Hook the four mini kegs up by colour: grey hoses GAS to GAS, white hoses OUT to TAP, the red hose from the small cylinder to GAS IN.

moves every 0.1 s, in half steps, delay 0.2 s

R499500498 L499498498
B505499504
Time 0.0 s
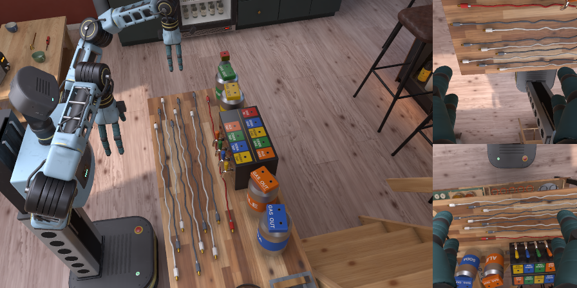C551 R423694415500600500488500599112t519434631i519566631m481566631r481434631e407666345 L458707525500600500512500401111t519566631i519434631m481434631r481566631e387680528

B515497515
R501500498 L501500498 B527496526
B531495530
B526496524
B513498512
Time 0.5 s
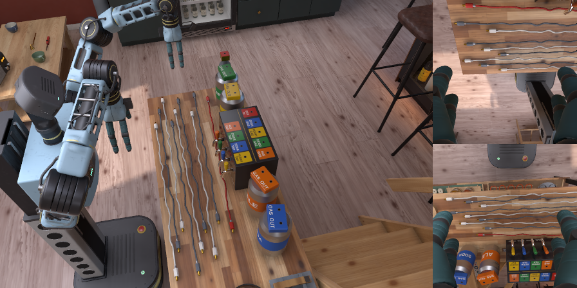C551 R430694418500600500483500598112t519434631i519566631m481566631r481434631e416666347 L459706529500600500517500402111t519566631i519434631m481434631r481566631e388680529

hold
hold
hold
hold
hold
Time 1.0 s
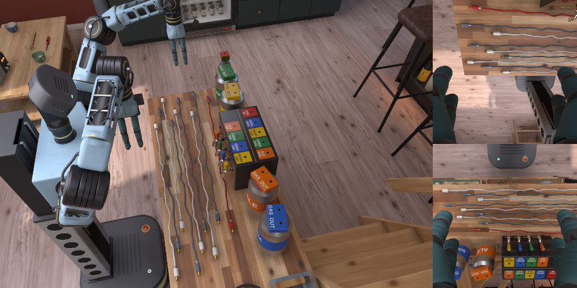C551 R434694420501600500479500598112t519434631i519566631m481566631r481434631e425666349 L460706533501600500521500402111t519566631i519434631m481434631r481566631e389680531

hold
hold
hold
hold
hold
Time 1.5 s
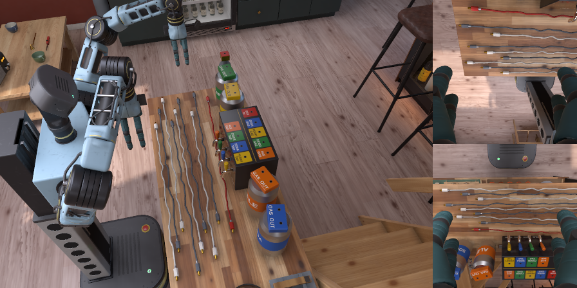C551 R436694420500600500479500598112t519434631i519566631m481566631r481434631e425666350 L462707533500600500521500402111t519566631i519434631m481434631r481566631e390680531

hold
hold
R497498497
R495488496e500490500 L494486498e503490499
R497472497e502474501 L497470497e503474499
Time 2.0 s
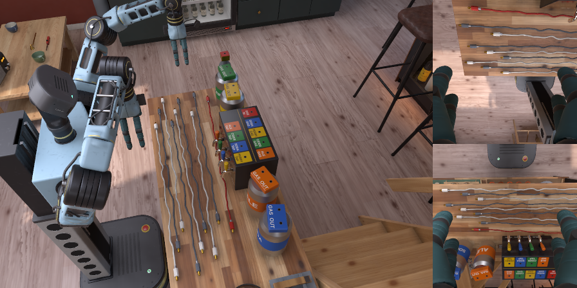C551 R436694420500600500480500598112t519434631i519566631m481566631r481434631e425666350 L462707533500600500521500402111t519566631i519434631m481434631r481566631e390680531

R499454497e501456503 L499452497e503456497
R499442497e501446503 L499440497e506446496
R499438497e500444504 L499436497e504442495
R496442499e502446501 L497442497e503444499
R496458499e503452499 L497458497e499454504
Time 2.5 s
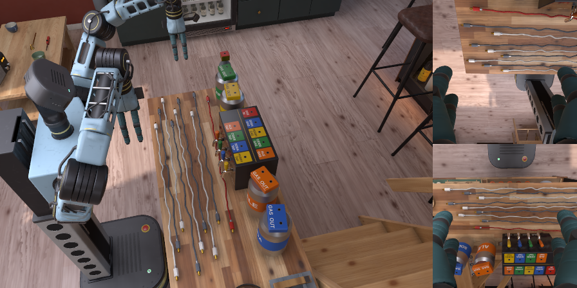C551 R436687420500600500480500598112t519434631i519566631m481566631r481434631e425661350 L462699533500600500521500402111t519566631i519434631m481434631r481566631e390674530

hold
R499492497
hold
hold
hold
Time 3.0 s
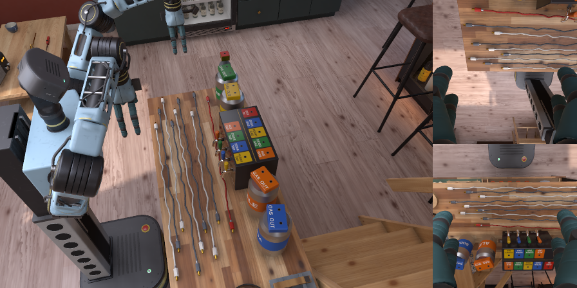C551 R436681420500600500479500598112t519434631i519566631m481566631r481434631e425652350 L461693533500600500521500402111t519566631i519434631m481434631r481566631e390666531

hold
E494498
E479491
E462484
E459482
hold
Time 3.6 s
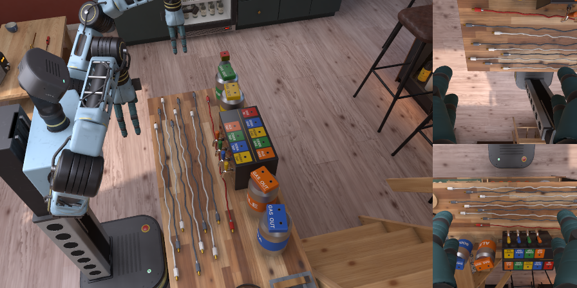C551 R436680420500600500479500598112t519434631i519566631m481566631r481434631e425652350 L461693533500600500521500402111t519566631i519434631m481434631r481566631e390666531

hold
hold
hold
hold
hold
hold
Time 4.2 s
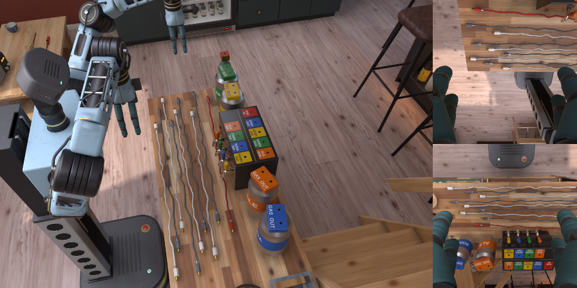C551 R436680420500600500479500598112t519434631i519566631m481566631r481434631e425652350 L461693533500600500521500402111t519566631i519434631m481434631r481566631e390666531

R503500495500500498500t500509500i500491500m500491500r500509500 L502506500496500497500t500490500i500510500m500510500r500490500
R513502488t500512500i500488500m500488500r500512500e516512493 L510514502491502496500t500488500i500512500m500512500r500488500
R537506477502502492500t500511500i500489500m500489500r500511500e526522481 L527532506478502489500t500489500i500511500m500511500r500489500e513536525
R565512463502504488500t500511499i500490499m500490499r500510499 L550550506467502481500t500489500i500511500m500511500r500489500
R599524445504506482500t500511500i500489500m500489500r500511500 L576566506452496467500t500489500i500511500m500511500r500489500
R623534430501508478500t500511500i500489500m500489500r500511500 L598570502442490457500t500489500i500511500m500511500r500489500
R636546418497510475500t500512500i500489500m500489500r500511500e514538442 L610560503435480448500t500489500i500511500m500511500r500489500
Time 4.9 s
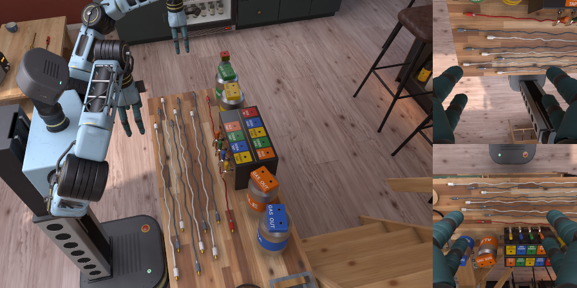C551 R441681418503600501480500598088t519448631i519553631m481553631r481447631e428655347 L465697534505599490519489402088t519552631i519447631m481447631r481553631e392670534

R639554413496512472500t500512500i500489500m500489500r500511500e506536444 L612546509434472443500t500489500i500511500m500511500r500489500e508582540
R633560410491512474500t500512500i500489500m500489500r500511500e505536448 L612528521435462441500t500489500i500511500m500511500r500489500e503578535
R628564408489512473500t500512500i500489500m500489500r500511500e508538455 L607512537437454442500t500488500i500511500m500511500r500489500
R619568411485512474500t500511500i500488500m500488500r500512500 L601496554438446446500t500488500i500512500m500512500r500488500
R610570413483512474500t500505500i500488500m500488500r500512500 L594484569437438448500t500494500i500512500m500512500r500488500
